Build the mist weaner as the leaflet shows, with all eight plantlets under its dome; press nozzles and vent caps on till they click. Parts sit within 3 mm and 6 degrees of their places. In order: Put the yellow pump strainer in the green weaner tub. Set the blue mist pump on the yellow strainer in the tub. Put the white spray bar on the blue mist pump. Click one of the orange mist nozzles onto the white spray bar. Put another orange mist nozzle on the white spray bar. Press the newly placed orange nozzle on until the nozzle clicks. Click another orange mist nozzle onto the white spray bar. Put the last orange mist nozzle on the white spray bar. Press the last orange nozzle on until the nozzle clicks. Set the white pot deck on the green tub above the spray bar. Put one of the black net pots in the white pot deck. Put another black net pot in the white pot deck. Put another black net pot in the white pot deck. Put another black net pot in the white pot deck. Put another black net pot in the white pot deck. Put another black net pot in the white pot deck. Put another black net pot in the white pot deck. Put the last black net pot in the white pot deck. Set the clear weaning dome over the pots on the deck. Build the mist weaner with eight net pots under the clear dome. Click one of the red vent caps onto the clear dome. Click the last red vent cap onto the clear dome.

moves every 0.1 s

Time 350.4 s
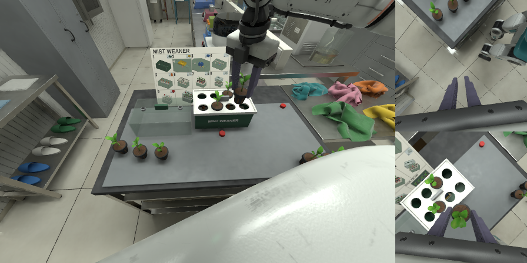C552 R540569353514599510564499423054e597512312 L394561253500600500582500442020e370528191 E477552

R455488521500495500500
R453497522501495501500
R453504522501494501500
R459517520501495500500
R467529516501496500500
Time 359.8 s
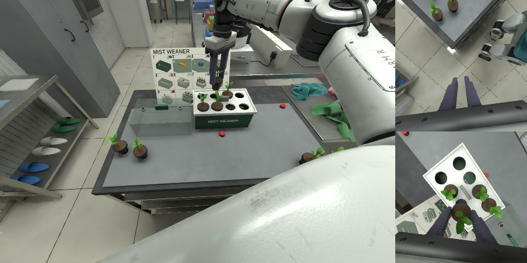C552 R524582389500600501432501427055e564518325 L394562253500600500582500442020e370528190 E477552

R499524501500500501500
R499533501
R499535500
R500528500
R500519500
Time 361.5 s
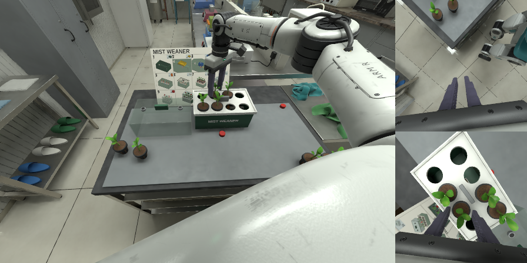C552 R524595389499600501431500427061e565524325 L394562253500600500582500442020e370528190 E477552

R496453496500500500510
R485459487e495475496
R474472476e496480497
R466485469e497488498
R462494466e494492499
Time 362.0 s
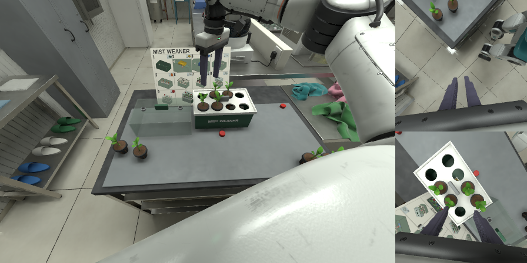C551 R514577380500600501431501427071e564514324 L394562253500600500582500442020e370528191 E477552

R460499465
R460501464
R460502464499500500500
R459503465
R460507465
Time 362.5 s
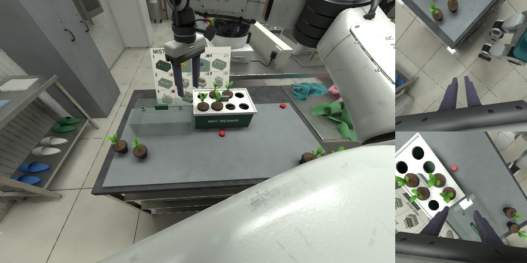C552 R491577361500600501431501427071e556511323 L394562253500600500582500442020e370528191 E477552

R461511465
R462515466
R462517467
R462517467e470503495
R462517467e468502493
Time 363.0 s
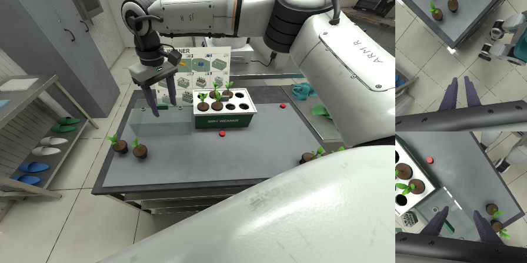C552 R469585342500600500431500427071e541513321 L394562253500600500582500442020e370528191 E477552

R462517467500499500500
R462518467
R462518467
R464518468
R471517474
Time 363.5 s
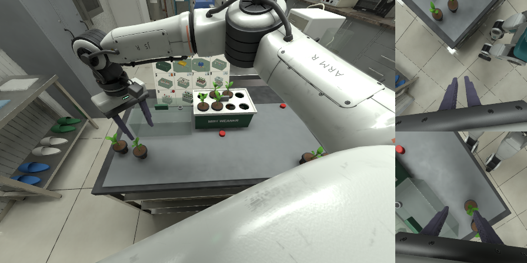C552 R449595324501600500432501427071e522517315 L394562253500600500582500442020e370528191 E477552

R480516482
R490510491
hold
hold
R500500500
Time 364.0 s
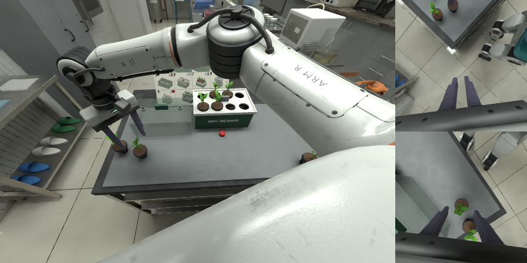C552 R443599319500600500432501427071e517520313 L394562253500600500582500442020e370528191 E477552

R499502500
R499513500
R499525501
R499534501
R499538500499500501497
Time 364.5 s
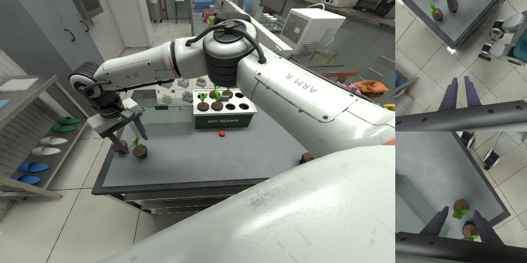C552 R443609319500600500432500427071e515526313 L394562253500600500582500442020e370528191 E477552

R499531500500500501496
R500520501
R500509500500500500500
hold
R500500500500500500497
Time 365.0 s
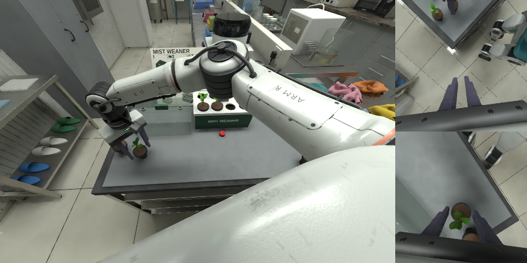C552 R442619319500600500432500427067e515531313 L394562253500600500582500442020e370528191 E477552

hold
R500499501500500500497
hold
R500500500500500500497
hold
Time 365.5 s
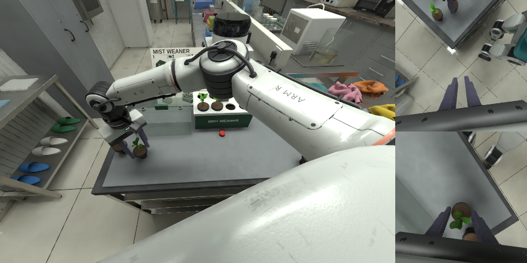C552 R442619320500600500432500427058e515531313 L394562253500600500582500442020e370528191 E477552

R500500500500500500497
hold
R500500500500500500497
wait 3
R501498500
R504487502
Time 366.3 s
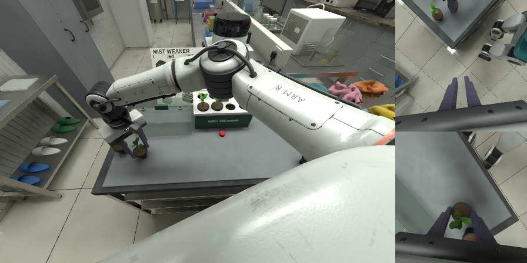C552 R443618319500600500432500426054e515531313 L394562253500600500582500442020e370528191 E477552

R510474505
R522466511
R532464516
R538466520
R540468521
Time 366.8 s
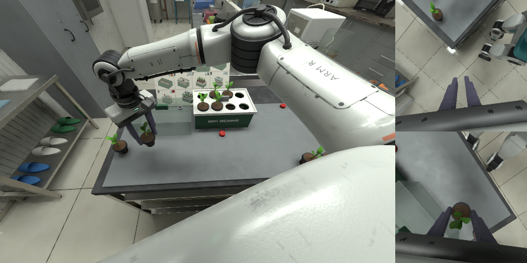C552 R456601326499600500432500427054e530520319 L394562253500600500582500442020e370528191 E477552

R541469521
R542470520
R542471521e539482503
R542471522
R541471521
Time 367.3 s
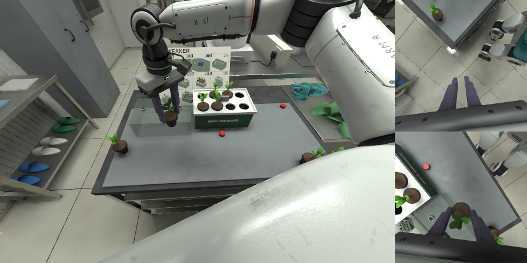C552 R479585338499600500432499426054e553510322 L394562253500600500582500442020e370528191 E477552

R542471521
R543472521
R543473522500501499500
R544476523
R545481523
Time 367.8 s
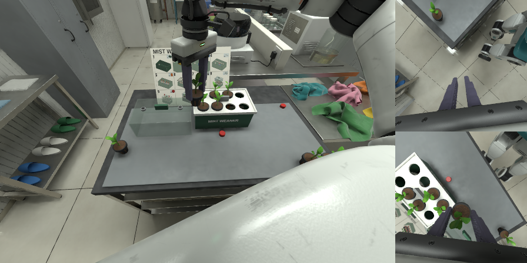C552 R503570349499600500432499427054e572506320 L394562253500600500582500442020e370528191 E477552

R547489524
R548497525e529503493
R549501526e527505493
R548503525e525507493
R544514522e522511494
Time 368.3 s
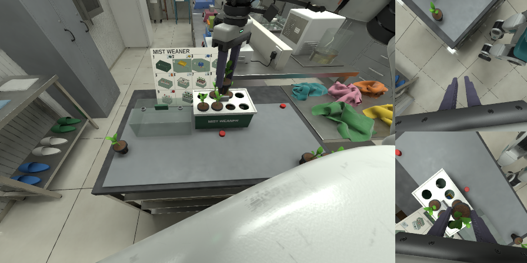C552 R529568363499600500432499427054e588509316 L394562253500600500582500442020e370528190 E477552

R537525519e518514496
R524531513e513514498
R511530506
R503519502
R501506500
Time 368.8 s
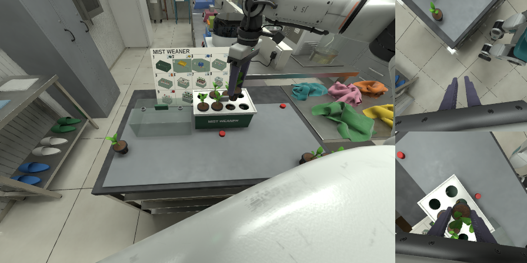C552 R541581368500600499432499427054e594516315 L394562253500600500582500442020e370528190 E477552

hold
hold
R498511500
R498524499
R499533499
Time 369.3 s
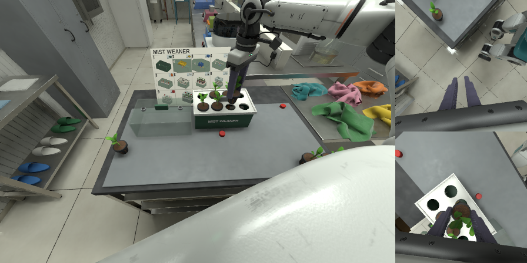C551 R541587368500600500432500427054e594518315 L394562253500600500582500442020e370528190 E477552

R500535500
R500528500
R500519500
R500512500
R500509500500500501507
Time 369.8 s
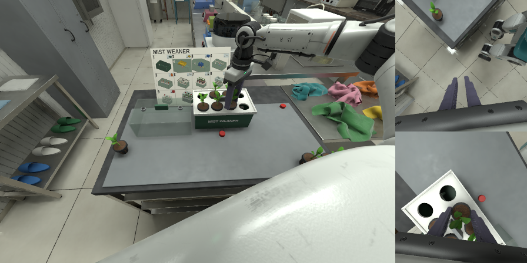C552 R541600368500600500432500427054e594523316 L394562253500600500582500442020e370528190 E477552

R500505500
hold
hold
hold
hold
R500486500
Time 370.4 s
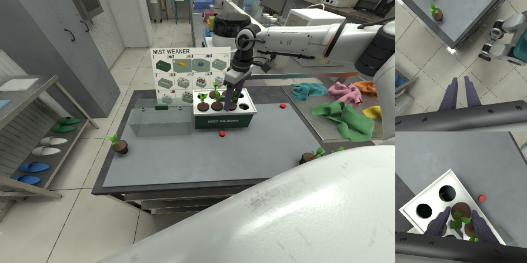C552 R541601368499600500432499427061e595523316 L394562253500600500582500442020e370528190 E477552

R500472500
R501459499e500481496
R504453496500500500510e502481495
R514461488501500500500e516489488
R527476478501500501500e531498480
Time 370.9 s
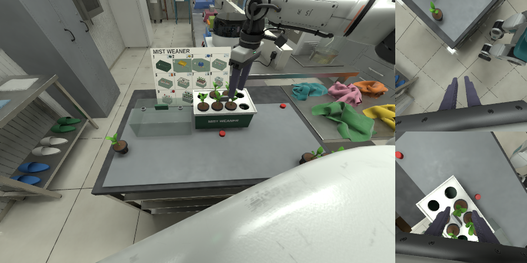C552 R544581366499600501432500427061e598516313 L394562253500600500582500442020e370528191 E477552

R536493472501500501500
R539505469501500502500
R540510468501500502500
R540511468501500502500
R539511468501500501500
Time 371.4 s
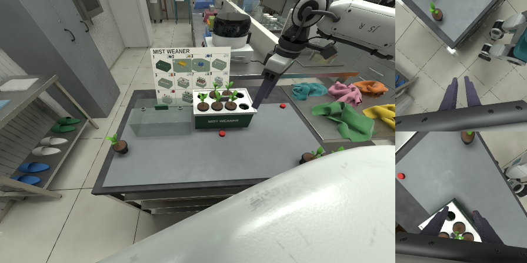C552 R564582349495600504432500427071e621525294 L394562253500600500582500442020e370528191 E477552

R539512468501500501500
R540512468501500502500
R540512468501500502500
R540512467501500501500e515534448
R539512468501500501500e508534450
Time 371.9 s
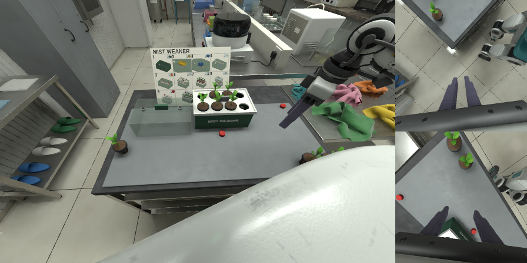C552 R586588330492599508432500427071e633542266 L394562253500600500582500442020e370528191 E477552

R539512468501500502500e505523445
R539512468501500502500e503507442
R540511467501500501500e500497441
R539511469501500501500
R531513476501500501500
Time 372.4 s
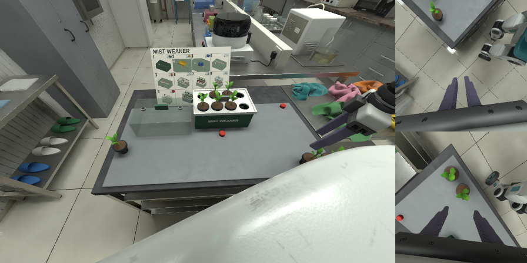C551 R607595312488599511432500427071e633548235 L394562253500600500582500442020e370528191 E477552

R521514484
R510510492
R503504498500500500500
R500500500
hold
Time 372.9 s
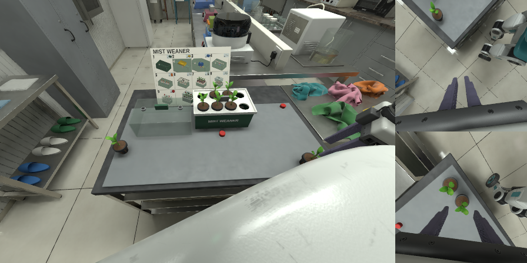C552 R613599308487598512432500427071e631550227 L394562253500600500582500442020e370528191 E477552

hold
hold
R499513500
R498526501e498505497
R499535500e497507496
R499538500500500500497e497507496
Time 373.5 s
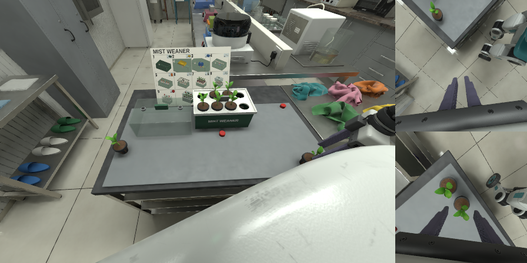C552 R612608308487598512432500427071e630551226 L394561253500600500582500442020e370528191 E477552

R500531500e498504497
R500519501500500500496e499503499
R500509500
R500503500500500500497
hold
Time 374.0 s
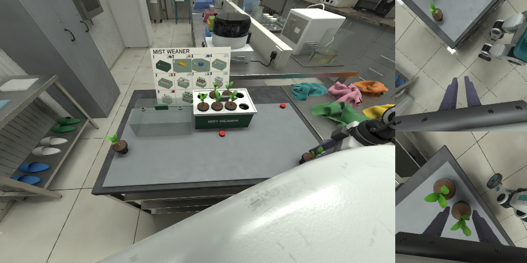C552 R612618308487598511432499427064e630553226 L394562253500600500582500442020e370528191 E477552

R500499500500500500497
hold
R500500500500500500497
hold
R500500500500500500497
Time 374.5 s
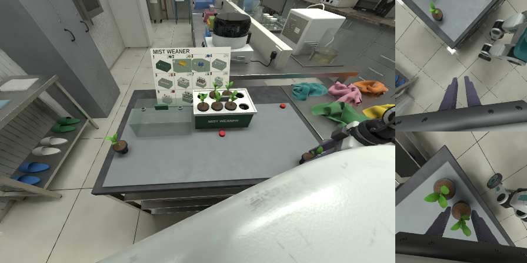C552 R612618308487598511432499427058e630553226 L394562253500600500582500442020e370528191 E477552

hold
R500498500500500500497
R498487502
R495474505
R487467514e506497520
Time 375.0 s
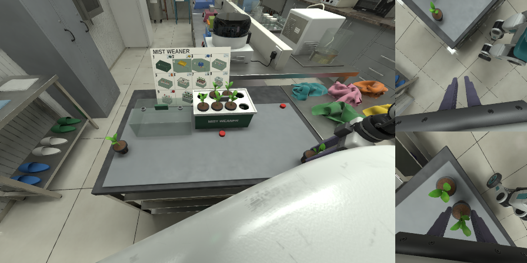C552 R611613309487598512432500427055e631551227 L394562253500600500582500442020e370528191 E477552

R478465523
R472469530
R468475534
R467478536e504487551
R467480536e500487550
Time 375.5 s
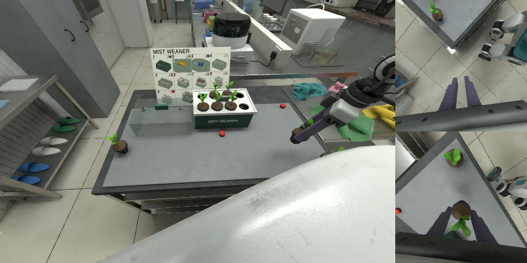C552 R596597326487599511432499427055e635545251 L394562253500600500582500442020e370528191 E477552

R467480535e496482550
R466479535e492480549
R466480536
R467481537
R466484537
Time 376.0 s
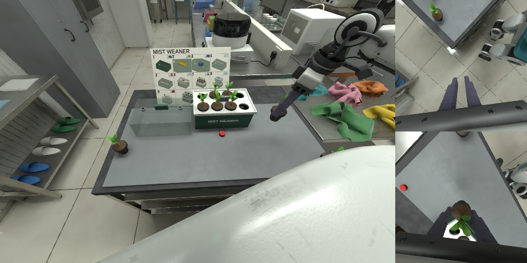C552 R578586346487599511432499427055e630534279 L394562253500600500582500442020e370528191 E477552

R465486537
R464489537
R465492537501501500500
R471498531
R479503524e481491519
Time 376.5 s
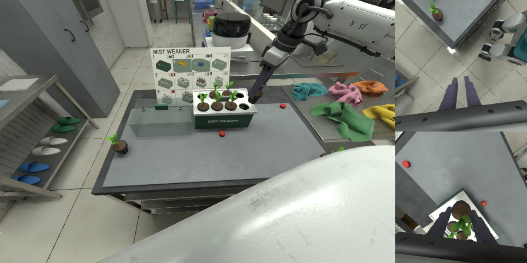C552 R560581365488599511431499427055e615525301 L394562253500600500582500442020e370528190 E477552

R489504513501500501500
R497501504
hold
hold
R500511500
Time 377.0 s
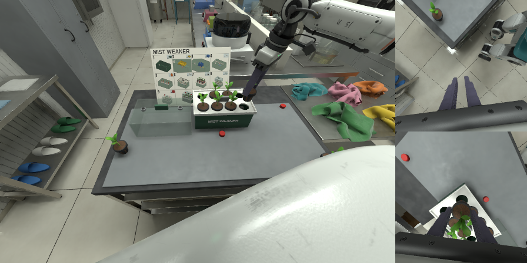C552 R557582369487598511431499427055e613524303 L394562253500600500582500442020e370528190 E477552

R500523499
R500532499
R499534500
R499527500
R500517500
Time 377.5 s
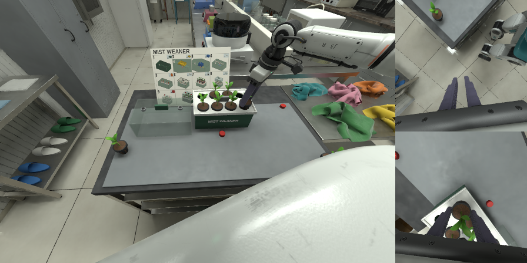C552 R556597369487598511431499427055e613528303 L394562253500600500582500442020e370528190 E477552

R500511500
R501509500500500500506
hold
hold
hold
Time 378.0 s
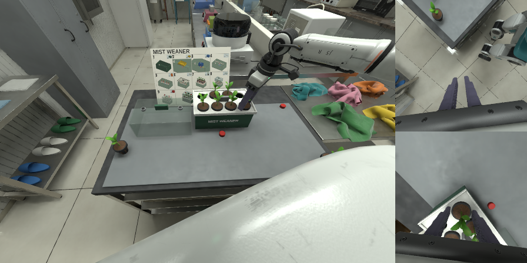C552 R557601369487598511431499427061e613529303 L394562253500600500582500442020e370528190 E477552

hold
hold
R500486500
R500471500
R500458499
R504453496500499500511e502487496
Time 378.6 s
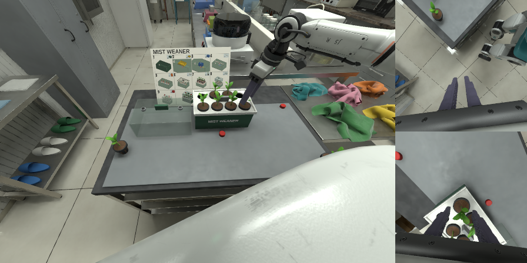C552 R557590369487598512431499427061e613527303 L394562253500600500582500442020e370528190 E477552

R516464487501498501500
R529480477503497503500
R538496471503496504500
R541505469503496504500
R540510468503496504500
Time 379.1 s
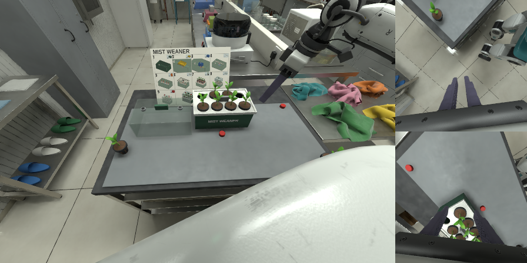C552 R572580356481597516436500423072e627531285 L394562253500600500582500442020e370528191 E477552

R540510468503496504500
R541511467502496504500e516526449
R540511468502496504500e511527449
R540511468502496504500e506524451
R540511468502496504500e501524454
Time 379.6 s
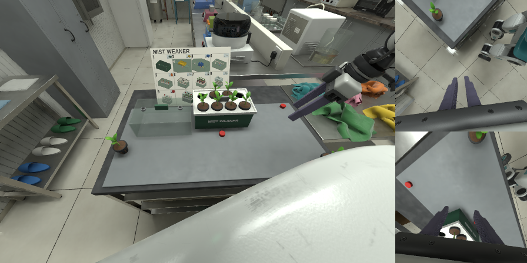C552 R594586338471594520442500419072e635545256 L394562253500600500582500442020e370528190 E477552

R540511468502495504500
R541510468502495504500
R541510468502496504500e494514464
R540511468503496504500e492515469
R540511468502496504500e493505471
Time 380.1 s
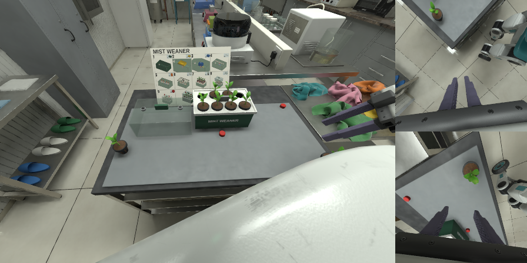C552 R616591320462589523449500414072e631555234 L394562253500600500582500442020e370528191 E477552

R538511469502496504500e496494476
R531513475502496503500
R522514483e498497489
R511510492500499500500e500495495
hold
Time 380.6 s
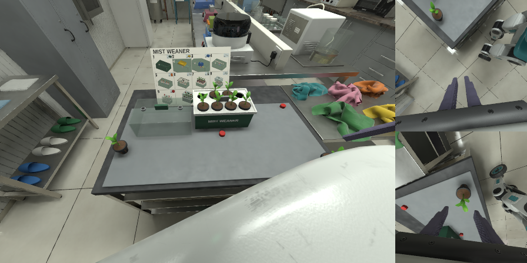C552 R631598308456586524453500411072e629553225 L394562253500600500582500442020e370528191 E477552

R500500499
hold
R500502500
R499513500
R499525500
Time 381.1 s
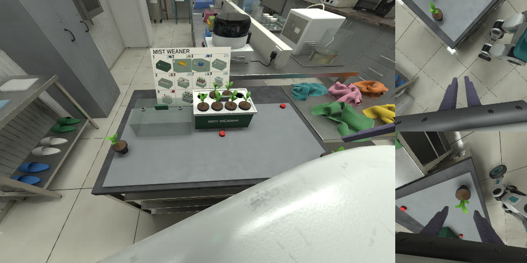C552 R630600308456587523453500411072e629554225 L394562253500600500582500442020e370528191 E477552

R499534500
R500537500500500500497e496513500
R500530500
R500520500
R500510499
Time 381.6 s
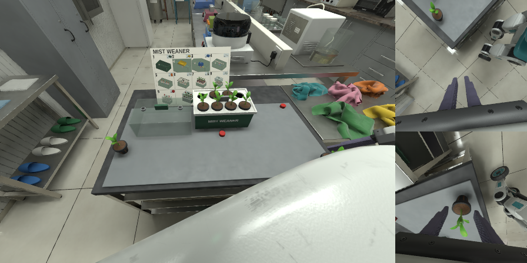C552 R630616308456587523454500411072e628559224 L394562253500600500582500442020e370528191 E477552

hold
R500500500500500500497
hold
R500499500500500500497
hold
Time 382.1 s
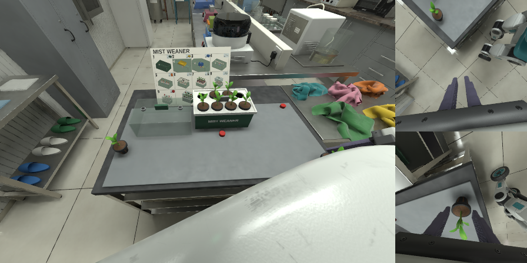C552 R630617308456587523453500411063e628559224 L394562253500600500582500442020e370528191 E477552

R500500500500500500497
hold
R500500500500500500497
hold
R500500500500500500497
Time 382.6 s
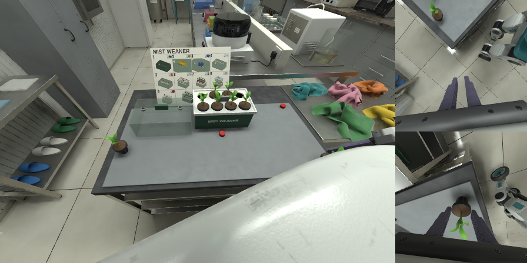C552 R630617308456587523453500411057e628559224 L394562253500600500582500442020e370528191 E477552

hold
R500500500500500500497
hold
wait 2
R497488503
R492475508
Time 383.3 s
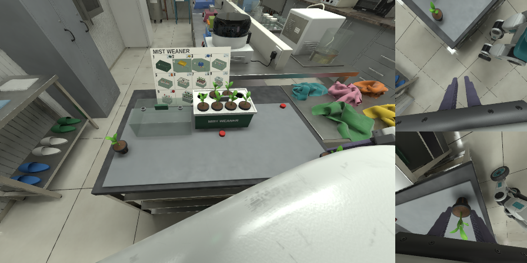C552 R630615308456587523453500412053e628558224 L394562253500600500582500442020e370528191 E477552

R483469518e505495511
R476469527
R471471532
R469474534
R468475534e507493530
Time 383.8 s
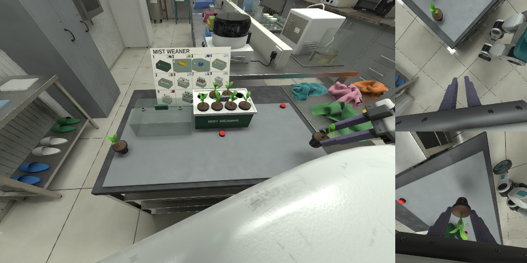C552 R617599323456587523453500412053e632553235 L394562253500600500582500442020e370528191 E477552

R468475534e506492532
R468476534e505489534
R468476534e503488535
R468475535e501486537
R469475535e499484538
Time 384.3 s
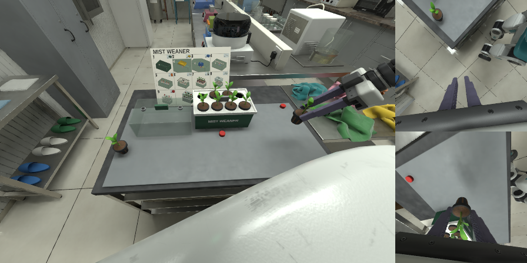C552 R599586342456587523454500411053e634547254 L394562253500600500582500442020e370528191 E477552

R469476534
R468476534
R468476534
R469476534
R468476534
